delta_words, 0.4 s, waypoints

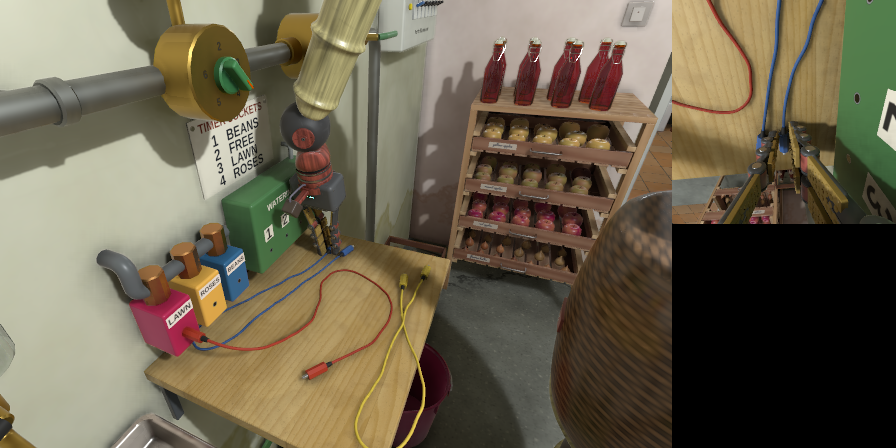R -26 440 647, 10 97 20, -88 0 48, 15. Camera 464, -1 52 86, 100 3 0

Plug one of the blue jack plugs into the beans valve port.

R right 0 tipaway 0 close 14
